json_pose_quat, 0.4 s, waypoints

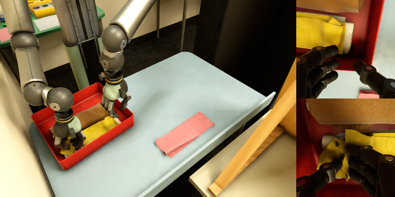R 451 -332 35, -1 -14 -99, -5 99 -14, 8, tips 0 -14 145, 23 12 146, 0 12 147, -23 12 146. L 467 -120 112, 0 -5 -100, -4 100 -5, 22, tips 0 21 145, 23 -20 147, 0 -19 147, -23 -19 147. Base. Camera 984 -343 714, -58 42 -70, 60 80 -2
{"right": {"position": [0.451, -0.332, 0.035], "rotation": [0.007, 0.024, -0.997, 0.070], "gripper": 0.008, "thumb": [0.000, -0.014, 0.145], "index": [0.023, 0.012, 0.146], "middle": [0.000, 0.012, 0.147], "ring": [-0.023, 0.012, 0.146]}, "left": {"position": [0.467, -0.120, 0.112], "rotation": [0.000, -0.021, 0.999, -0.024], "gripper": 0.022, "thumb": [0.000, 0.021, 0.145], "index": [0.023, -0.020, 0.147], "middle": [0.000, -0.019, 0.147], "ring": [-0.023, -0.019, 0.147]}, "base": [0.000, 0.000, 0.000]}

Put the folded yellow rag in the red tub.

{"right": {"position": [0.451, -0.330, 0.034], "rotation": [0.007, 0.024, -0.998, 0.055], "gripper": 0.000, "thumb": [0.000, -0.005, 0.141], "index": [0.023, 0.007, 0.145], "middle": [0.000, 0.006, 0.145], "ring": [-0.023, 0.006, 0.145]}, "left": {"position": [0.449, -0.148, 0.077], "rotation": [0.000, -0.028, 0.999, -0.042], "gripper": 0.009, "thumb": [0.000, 0.014, 0.145], "index": [0.023, -0.013, 0.146], "middle": [0.000, -0.012, 0.147], "ring": [-0.023, -0.011, 0.147]}}
